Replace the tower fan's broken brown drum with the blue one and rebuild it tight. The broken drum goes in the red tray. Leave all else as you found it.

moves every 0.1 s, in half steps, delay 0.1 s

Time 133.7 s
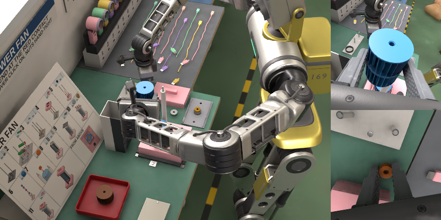C548 R467864609500600500480500598018e513774653 L475791531513543589599500485053e522746439

L538494544500524500500
L526504530500518500500
L513514518500512500500
L503520507
L500520500
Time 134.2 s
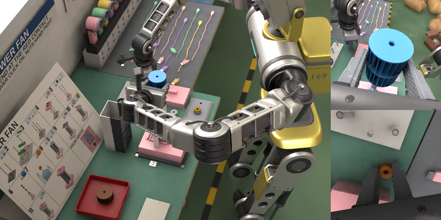C548 R467864609500600500481500598018e513774653 L482791540529543586595500468053e517745445

L498516500
L498512500
L498512500
L500512500
L500512500
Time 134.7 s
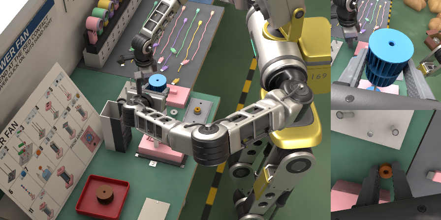C548 R467864609500600500480500598018e513774653 L482795540529543586595500468053e516748446

L498508500
hold
hold
L500500502
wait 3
L498512500
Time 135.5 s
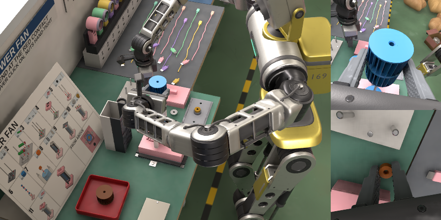C548 R467864609500600500480500598018e513774653 L482796540529543586595500468053e515749446

L498526500
L500542500
L498554500e491526507
L498560500e488528510
L500558500
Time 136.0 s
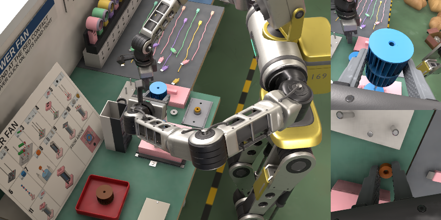C548 R467864609500600500480500598018e513774653 L482805540529542586595500468053e514753447

L500558502
L498558500
L498558500
L498556500
L498550502
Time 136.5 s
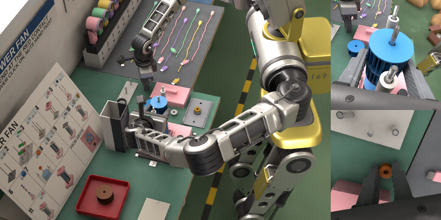C548 R467864609500600500480500598018e513774653 L482821540529542586595500468053e512763449

L500540500e492520513
L500528500
L500518500
hold
L498502500
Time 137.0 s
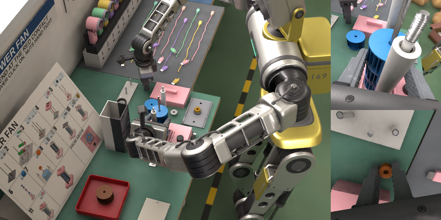C548 R467864609500600500480500598018e513774653 L482830540529542586595500468053e511768451

hold
hold
R500506500500500500540 L500500502500500500519
R500506500500500500540
R500504500498498500539
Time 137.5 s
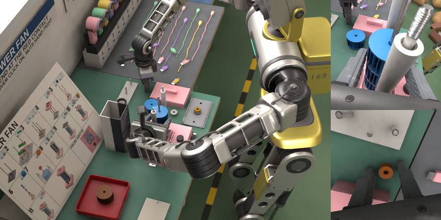C548 R467864610500600501481499598048e513774653 L482831540529543586595500468071e511768451

hold
hold
R502504498500500500500
R502500498 L498500498
R502488498 L496494487
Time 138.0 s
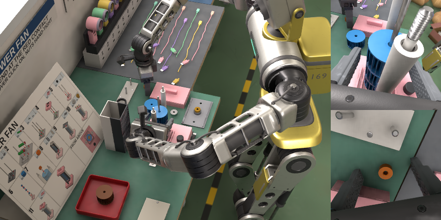C548 R467864610500600500480500598072e513774653 L482830540529543586595500468072e511768451

R500468498 L490488472
R499436492500498500500 L485480453
R505414483500492500500 L481478442
R510418461500482500500 L485500451
R515436440500474498500 L489530466
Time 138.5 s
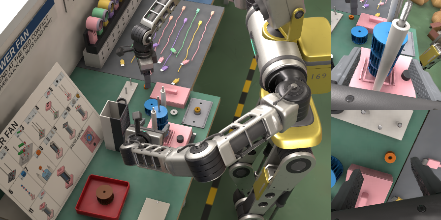C548 R468850606499600500476500597072e514769655 L478826530528543586595501469072e513766447

R516464424500468498500e467480467 L494558485
R517490416500464500500e462492458 L500572498e488540524
R519508418500462500500 L501576504
R517516426500464500500 L501572504500500500500
R512524445500468500500 L502556502
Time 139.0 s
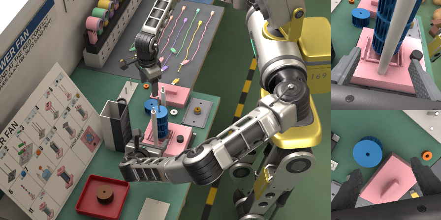C548 R472844586500600500446500584072e506766647 L478843527529542586595500468072e512775451

R507528465500474500500 L500536500
R504532484500486500500 L500522500
R501530494 L500516500
R500518500
R500506500
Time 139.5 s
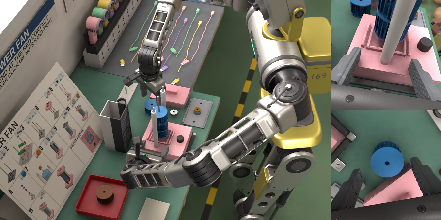C548 R474852579500600500434500575072e502771640 L478851527529542586595500468072e512782455

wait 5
R500498502
hold
hold
hold
R498510500
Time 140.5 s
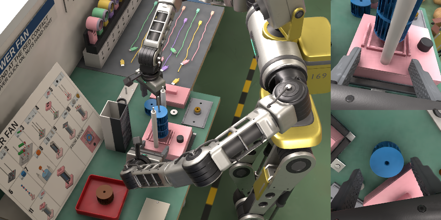C548 R474852579500600500434500575072e502771640 L478851527529542586595500468072e512782455

R498522502
R498536502
R498542500
R498534500
R500522500
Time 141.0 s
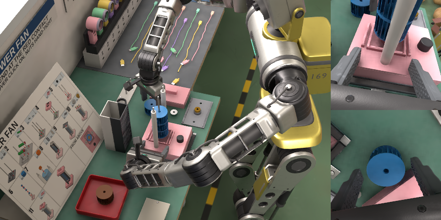C548 R473859579500600500434500575072e502774638 L478851527529542586595500468072e512782455

R500510500
hold
hold
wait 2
R500500500498500500479
hold
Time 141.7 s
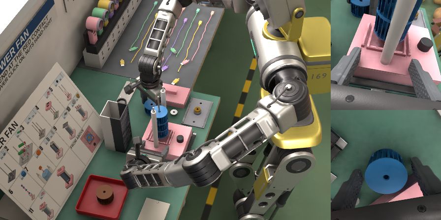C548 R473861579500600500434500575072e502776638 L478851527529542586595500468072e512782455

hold
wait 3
R498496500
R500486500
R500468500500498500500
R500450500500494500500
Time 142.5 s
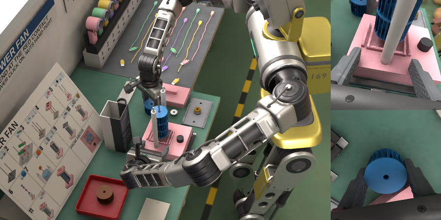C548 R473860579500600499434500575053e503775638 L478851527529542586595500468072e512782455

R498428500500490500500e498458510
R500410498500486500500
R501400494500484500500
R502398490500484498500
R502398484502484498500
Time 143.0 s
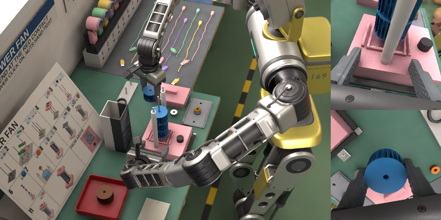C548 R474840579499600499427500568053e503765642 L478851527529542586595500468072e512782455

R503398478502484500500
R506400473500484500500
R507404465500482498500e491452476
R509412455500482498500e487450464
R511418441500484500500e483460453
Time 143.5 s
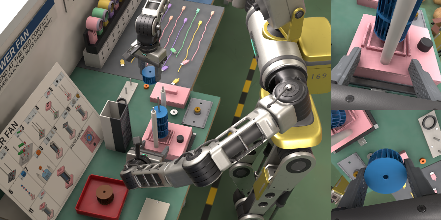C548 R475812572500600500417500555053e502752639 L478851527529542586595500468072e512782455

R515430427500484500500e481464442
R519446416500484500500
R520462410500484500500
R518474408500484500500
R516492424500484500500
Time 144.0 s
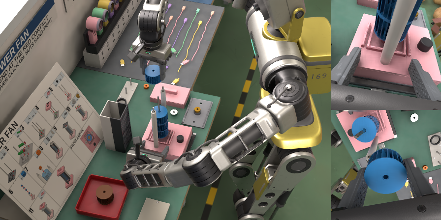C548 R479794552500600500409500542053e496743622 L478851527529542586595500468072e512782455

R510514447500486500500
R504528472498490500500
R502532490
R500524498
hold
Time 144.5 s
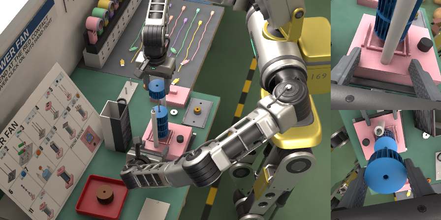C548 R482798539500600500405500532053e494744611 L478851527529542586595500468072e512782455

hold
hold
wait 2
R500508502
R502516502
R500534502
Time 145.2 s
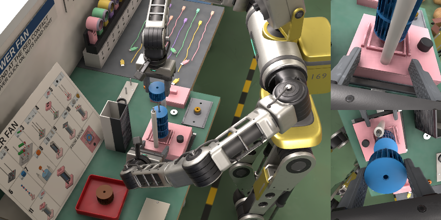C548 R482800539500600499405500532053e494745611 L478851527529542586595500468072e512782455

R500550500
R500558500
R498558500
R498548500
R500536500
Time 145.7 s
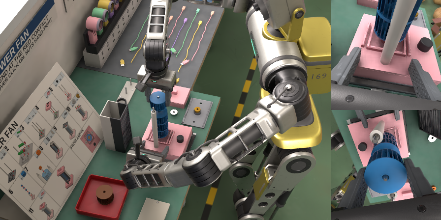C548 R482812540500600500405500532053e493751611 L478851527529542586595500468072e512782455

R500524498
R500516498
R500508500
hold
hold
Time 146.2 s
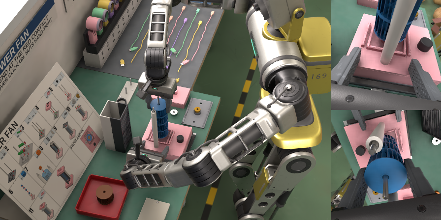C548 R482818539500600499405500532053e492755611 L478851527529542586595500468072e512782455

R498502502502500500519
hold
hold
hold
R500494498
R500482498
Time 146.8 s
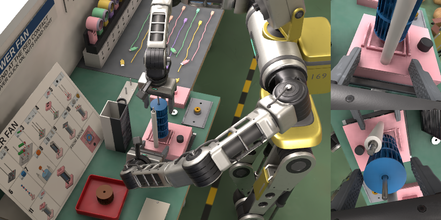C548 R482819540500600500405500532072e492755610 L478851527529542586595500468072e512782455

R500464500
R500446500
R500436500
R500436500
R497448510500496500500
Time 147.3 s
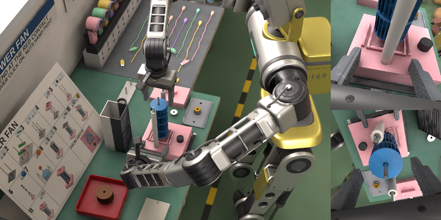C548 R482808539500600500405500532072e493749611 L478851527529542586595500468072e512782455

R494462525500490500500
R491480547500482500500e509488544
R482500576500476500500e514502569
R478516594500476498500e520512584
R477526600500476498500
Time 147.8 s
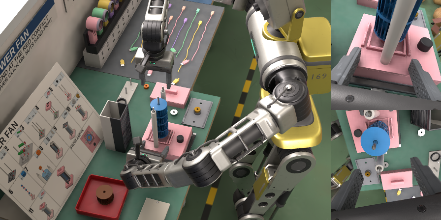C548 R480799550499600500402499520072e495745620 L478851527529542586595500468072e512782455

R479532598500476500500
R479534598500478500500
R477538598500478500500
R477542596502478500500
R480548592502476500500
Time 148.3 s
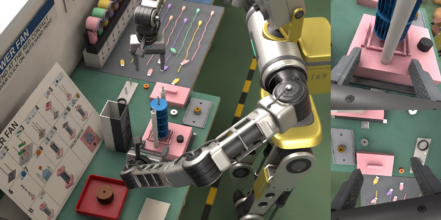C548 R474808577500600499400500498072e504752643 L478851527529542586595500468072e512782455

R480552590500476500500
R481562584500476500500
R482570576500474500500
R484580564500474500500e523522524
R488590553500474500500
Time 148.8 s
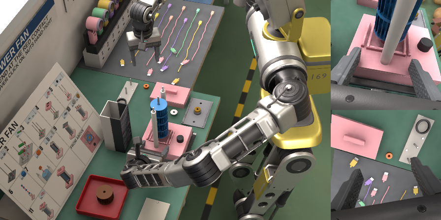C548 R469823600500600499403500475072e515760656 L478851527529542586595500468072e512782455

R490590537502476500500
R495584521502480500500
R497568508500486502500
R500548502
R500528500
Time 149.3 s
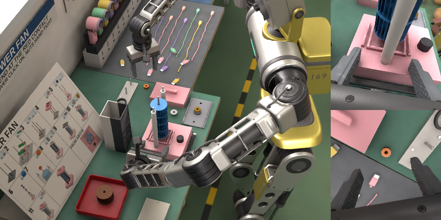C548 R467846609500600500410500456072e516768657 L478851527529542586595500468072e512782455

R500512500500500500500
hold
hold
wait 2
R498510498500500500462
R498524498
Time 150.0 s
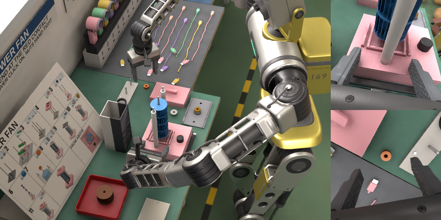C548 R467850610500600500410500456072e516769657 L478851527529542586595500468072e512782455

R500534500
R500540500
R500542500
R500542500
R500534500
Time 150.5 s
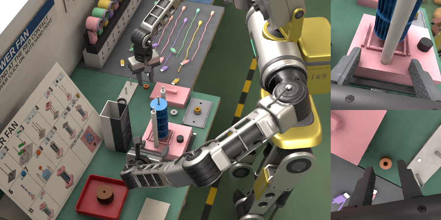C548 R467859609500600500410500456034e514773655 L478851527529542586595500468072e512782455

R500522500
R498510500
hold
R500500498
hold
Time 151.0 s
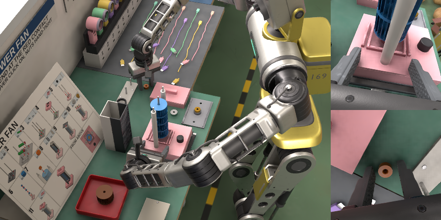C548 R467864609500600500410500456034e514775653 L478851527529542586595500468072e512782455

R500500500
hold
hold
R500500500500500500466
hold
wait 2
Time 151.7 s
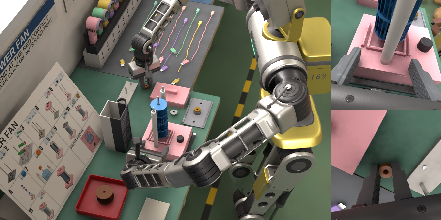C548 R467864609500600500410500456018e514775653 L478851527529542586595500468072e512782455

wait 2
R500494500
R500486500
R500468500500504500500
R500448498500510500500
R501426492500514498500e501464508
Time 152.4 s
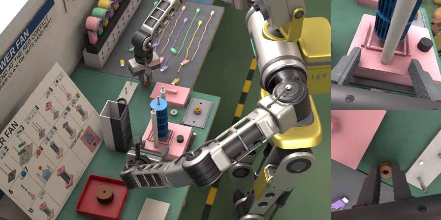C548 R467859609500600500409499458018e514774654 L478851527529542586595500468072e512782455

R503408482500518498500
R506400473500522500500
R510402463500522500500
R510408451500522500500
R511412439500522498500
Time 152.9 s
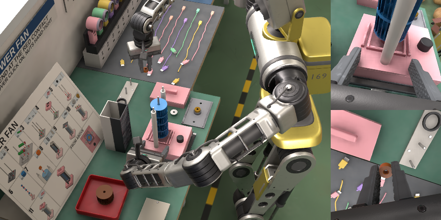C548 R469833602499600500403499476018e515764657 L478851527529542586595500468072e512782455

R515420429500522498500
R516428424500522500500
R517434418500522500500e465464454
R518440412500522500500
R520446408500520500500
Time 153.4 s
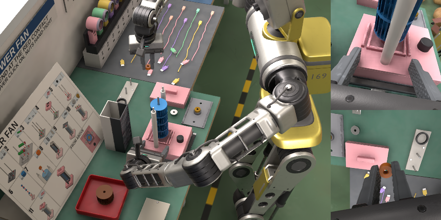C548 R473813582499600500400499496018e507756648 L478851527529542586595500468072e512782455

R520452406500520500500
R521454404498520500500
R521458402498522498500
R519462404500522500500
R519468404500522500500
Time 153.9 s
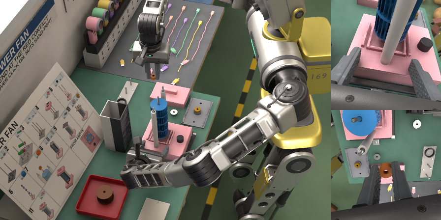C548 R479800556500600500401500516018e497748628 L478851527529542586595500468072e512782455

R519484418500522500500e489478427
R513506441500518500500
R505522466498512500500
R500528488498506500500
R500522498
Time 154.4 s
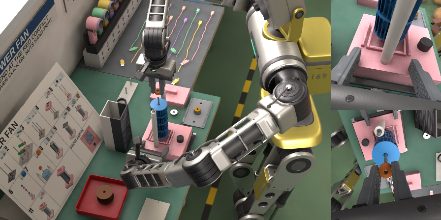C548 R482800539500600500405500532018e494745610 L478851527529542586595500468072e512782455

hold
hold
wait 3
R498508502
R498516502
R498532500
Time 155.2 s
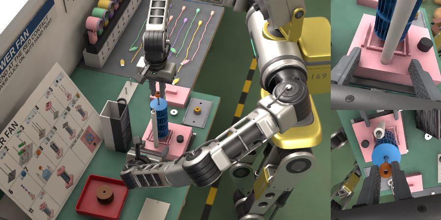C548 R482802539500600500405500532018e493746611 L478851527529542586595500468072e512782455

R500544500
R500540500
R500526500
R498518500
R498518500
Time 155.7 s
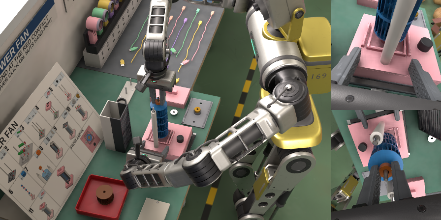C548 R482811539500600500405500532018e493751610 L478851527529542586595500468072e512782455

R500518500
R500526502
R500532502
R499536504
hold
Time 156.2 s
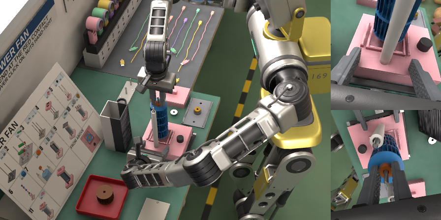C548 R482812539499600499405500532018e492752610 L478851527529542586595500468072e512782455

R499536504502500498500
hold
R501534504
R501524506
R499514506
R499506504
R500498502
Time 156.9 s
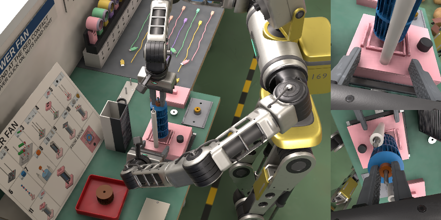C548 R482812539499600499405500532018e492752611 L478851527529542586595500468072e512783455

R500496502
R498496500
hold
hold
hold
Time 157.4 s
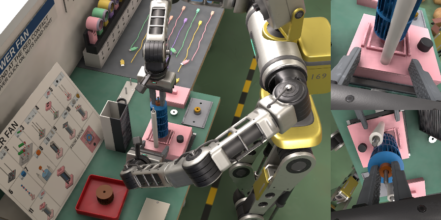C548 R482812539500600500405500532018e492752611 L478851527529542586595500468072e512782455

R500498500500500502540
R500498500500500500540
R500498500502500500540
R500502500502500500533
hold
hold
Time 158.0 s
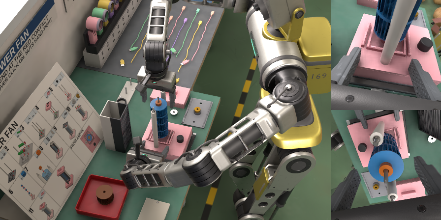C548 R482811539500600500405500532090e492751610 L478851527529542586595500468072e512782455

R498494500
R498482500
R500466500
R500450500
R492450501
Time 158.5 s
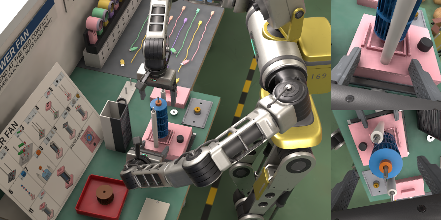C548 R482808539500600500405500532090e493749610 L478851527529542586595500468072e512782455

R478464501
R455482501
R431498504
R414510505
R408518504500498500500
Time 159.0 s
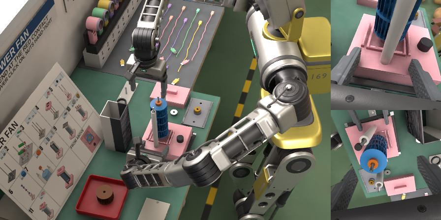C548 R472799540500600500405500532090e493746609 L478851527529542586595500468072e512782455

R408526504
R411532502
R423544502
R443554503
R465554501
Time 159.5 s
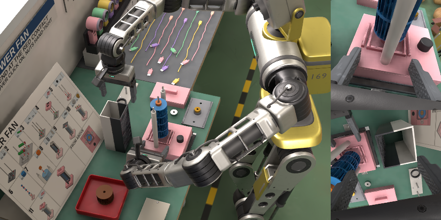C548 R449807541501600500405501531090e492753599 L478851527529542586595500468072e512782455

R486544500
R496528499
hold
hold
hold
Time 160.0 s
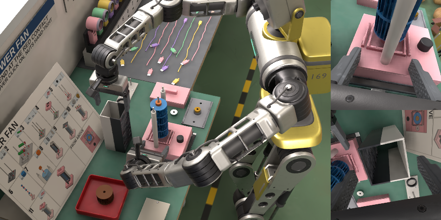C548 R445816541500600500405500531090e492758596 L478851527529542586595500468072e512782455

hold
hold
R500512500
R500526500498498500500
R500542500
R500552502500500500500
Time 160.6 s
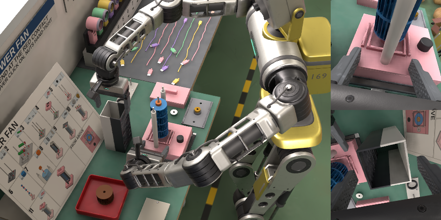C548 R445820541500600499405500530090e492759596 L478851527529542586595500468072e512782455

R500554500
R500550500
R500536500
R498522500
hold
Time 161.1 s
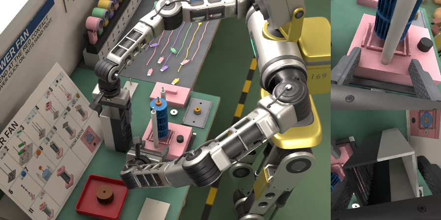C548 R445832542500600500405500530090e492766595 L478851527529542586595500468072e512782455

hold
R500500500
hold
hold
R500500500500500500478
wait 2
